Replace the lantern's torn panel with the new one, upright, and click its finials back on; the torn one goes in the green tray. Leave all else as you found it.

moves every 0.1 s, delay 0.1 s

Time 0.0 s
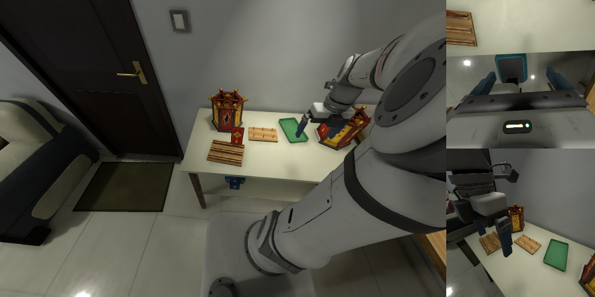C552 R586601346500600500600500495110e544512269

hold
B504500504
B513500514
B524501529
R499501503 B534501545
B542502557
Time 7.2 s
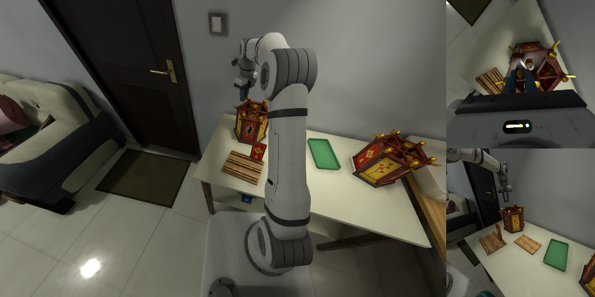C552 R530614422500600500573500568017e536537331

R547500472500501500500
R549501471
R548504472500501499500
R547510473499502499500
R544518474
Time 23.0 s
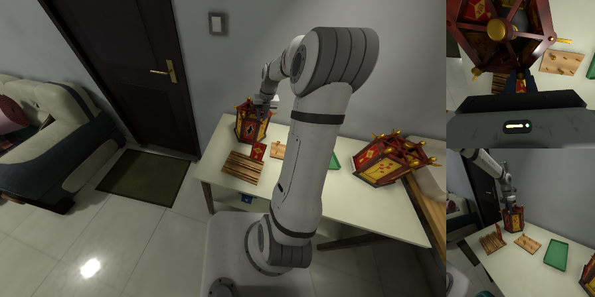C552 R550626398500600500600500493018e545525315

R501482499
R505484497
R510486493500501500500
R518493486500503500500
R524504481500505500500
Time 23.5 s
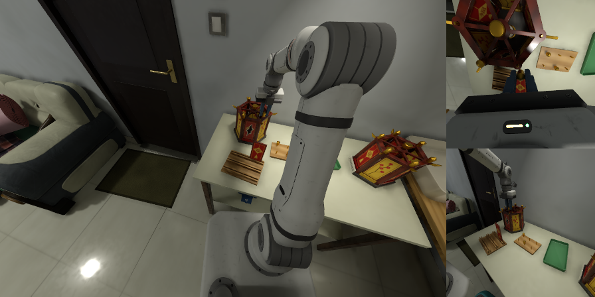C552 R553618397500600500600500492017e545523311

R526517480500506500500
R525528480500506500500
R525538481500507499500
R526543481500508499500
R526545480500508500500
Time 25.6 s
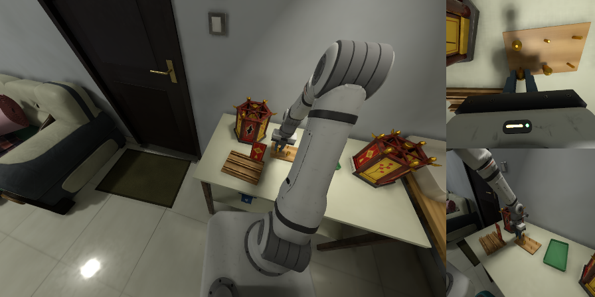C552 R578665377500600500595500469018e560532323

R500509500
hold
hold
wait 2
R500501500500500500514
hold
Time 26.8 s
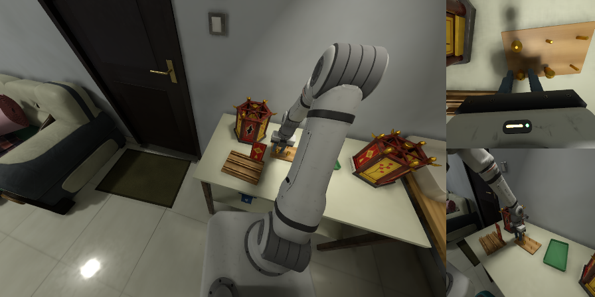C552 R578666377500600500595500469031e560533324

R498462500
R496453502
R491449505
R485449508
R477452512
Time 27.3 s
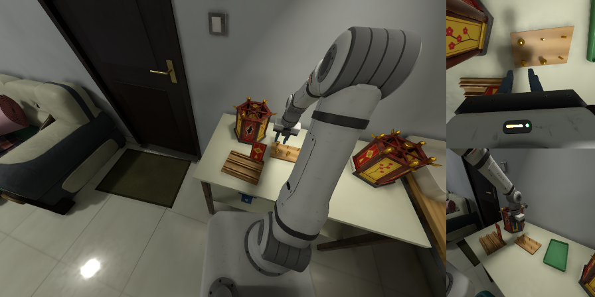C552 R575645379500600500595500469031e556525313

R473455515
R470458517
R468460518
R465463520
R462468521
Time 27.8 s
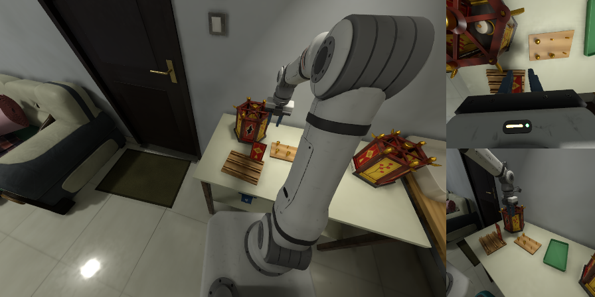C552 R560622387501600500595499469031e548520305

R458476524
R456484525
R455492526
R456498525
R464502520
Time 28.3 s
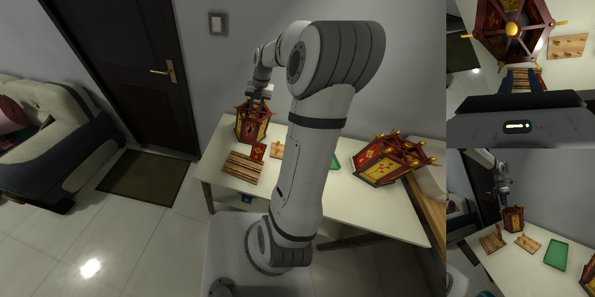C552 R538613400501600500595499469031e541523310

R475506514
R488511507
R495515503
R499511501
hold
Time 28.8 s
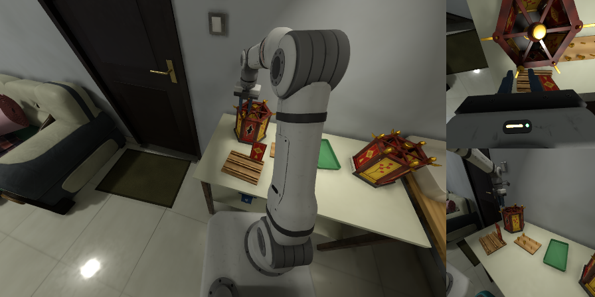C552 R529618405501600500595499469031e536527317

hold
hold
R500500500
R500505500
R500515499
R500522499
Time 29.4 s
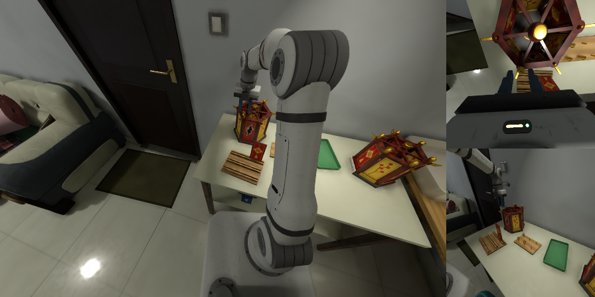C552 R529619405500600500595500469031e536527318

R500522500
R500515500
hold
hold
hold
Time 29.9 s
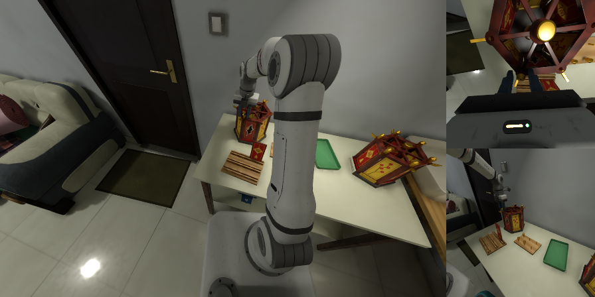C552 R529627405500600500595500469031e536529320

R500500500500500500468
hold
hold
hold
hold
hold
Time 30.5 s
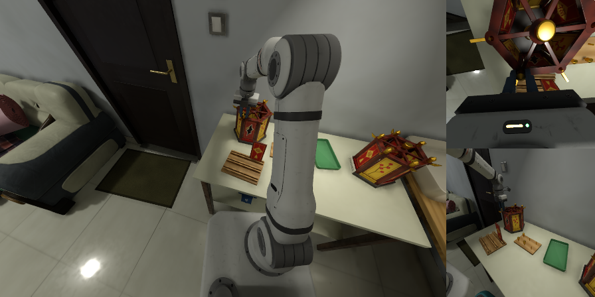C552 R529627405500600500595500469018e536529321

R500496500
R500490500
R500483500
R500481499
R503484499
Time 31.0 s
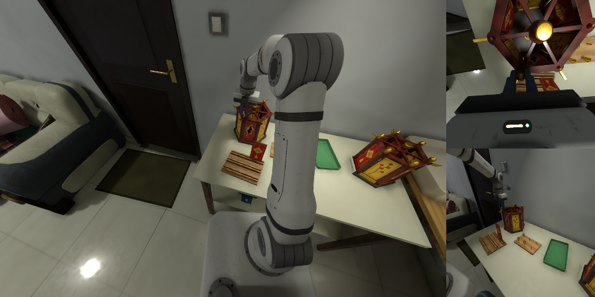C552 R529624405500600500595500469017e536528319

R509485498
R521488494
R535495490
R546502488
R552507487
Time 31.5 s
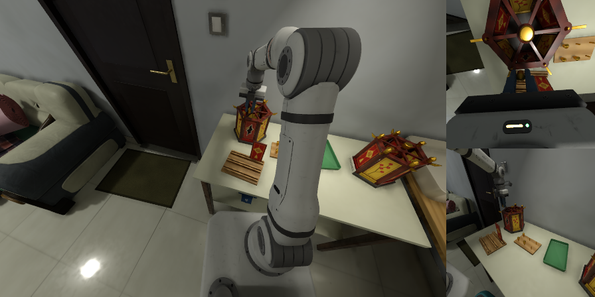C552 R537618403500600500595500469017e540525315

R553513485
R552519486
R551523487
R550525487
R550526486
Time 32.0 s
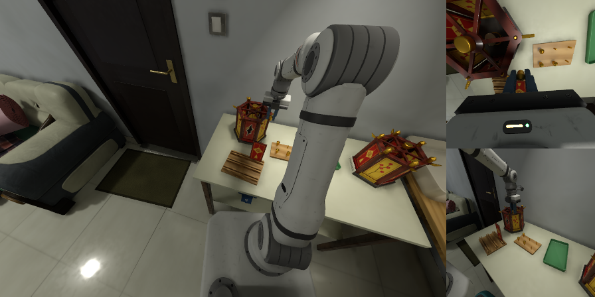C552 R564625396500600500595500469017e550525313

R550525487
R548528487500501500500
R545532488
R537539490
R526547493500500499500
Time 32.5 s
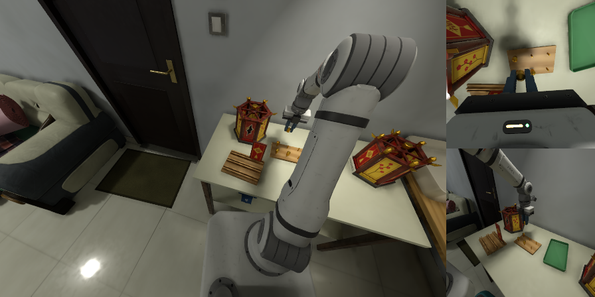C552 R589640389499600500595501468017e561529317

R515546496
R507537499
R502522500
R499510500
hold
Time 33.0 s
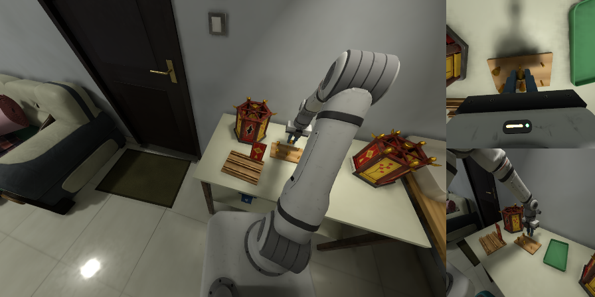C552 R597660387500600500595500468017e569537325

hold
hold
R500505500
R499510500
R499512500
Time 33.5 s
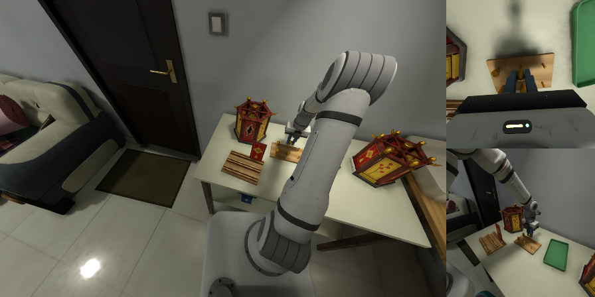C552 R597662387500600500595500468017e569537326

R500510500
R500509500
R500508500
R500505500
hold
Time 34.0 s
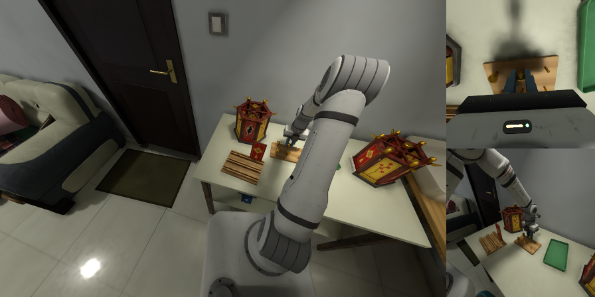C552 R596667387500600500595500468017e570540328

hold
hold
R500500500500500500515
hold
hold
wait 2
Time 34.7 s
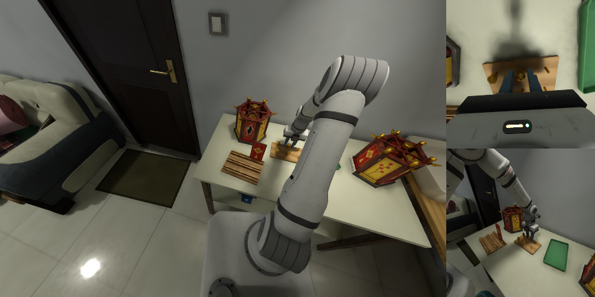C552 R597667387500600500595500468032e570540329

hold
R500493499
R500482499
R498469501
R496458505
R491452512
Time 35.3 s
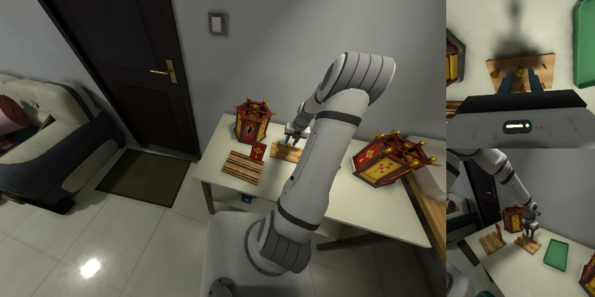C552 R596660387500600500595500468032e568537326

R486452519500499500500
R482454524
R480456526500499500500
R480456527
R480456527500499500500
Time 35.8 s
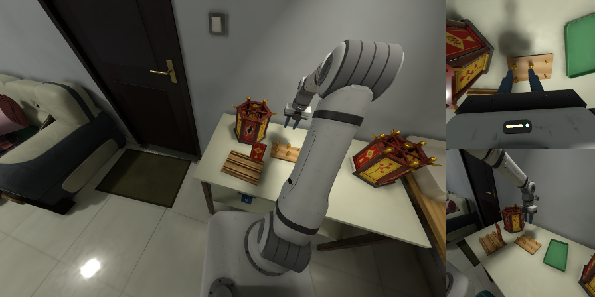C552 R589636397500600500595500470032e561531321

R479458529
R477462531500499501500
R474470536500499501500
R470480540500498500500
R468489543
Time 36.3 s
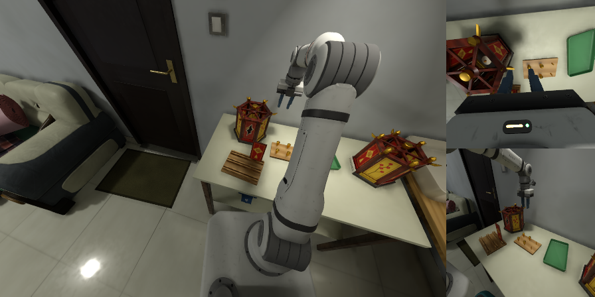C552 R577616413500600500596500471032e556533325

R468496543
R473501538
R479504529500499501500
R487508517
R494514508
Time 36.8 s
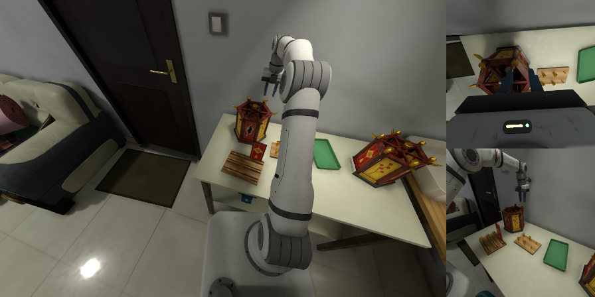C552 R563614433500600499596500473032e551547341

R498513503501500500500
R499507501
hold
hold
hold
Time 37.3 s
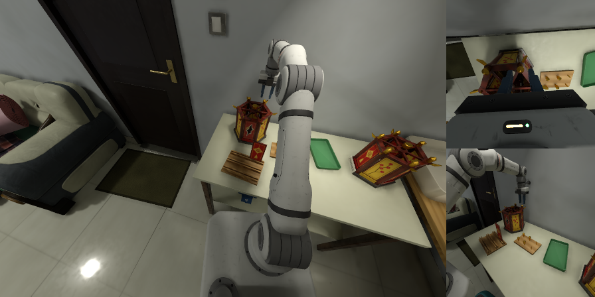C552 R561618435500600500596500473032e550550343

R500510499
R500520499
R500523500
R500519500
R500510499
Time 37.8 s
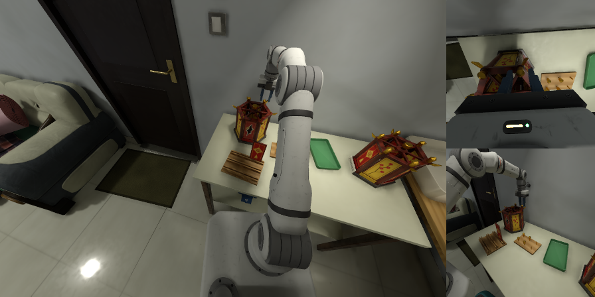C552 R561625435500600500596500473032e550550343

R500504500
hold
R500500500500500500468
hold
hold
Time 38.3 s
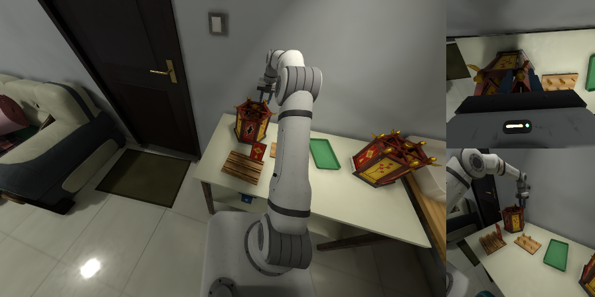C552 R561628435500600500596500473032e550551344

hold
hold
hold
R500498500
R500493500
R500486499
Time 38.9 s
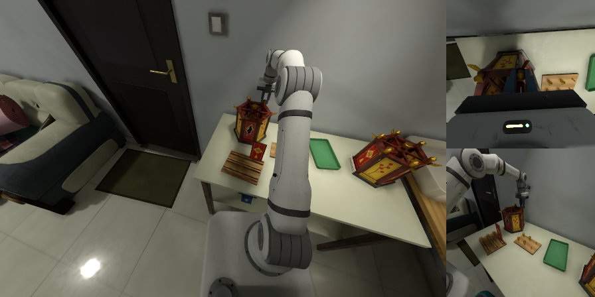C552 R561627435500600500596500473017e550551344

R500479499
R501482499
R505485495
R511487489
R521492477500501500500
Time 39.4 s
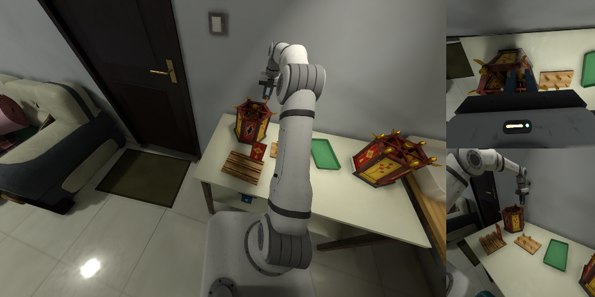C552 R562619433500600500596500473017e551549342

R530498468
R536505462500501500500
R538510460
R538518460499501500500
R537524461499502500500
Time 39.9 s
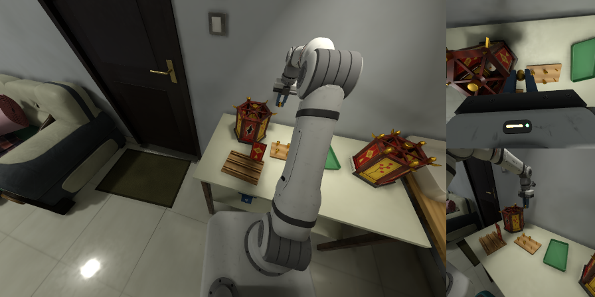C552 R579621416500600501596501472017e556537330

R536528463
R535529463500501499500
R535529463500501499500
R535529463
R534530464500502500500
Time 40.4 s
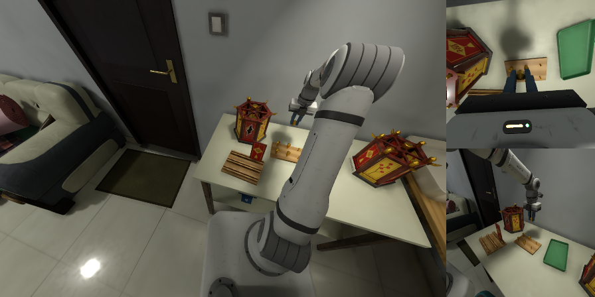C552 R597636397500600500595500469017e564532322

R532531466
R526536473
R518541481
R509538490
R503529497
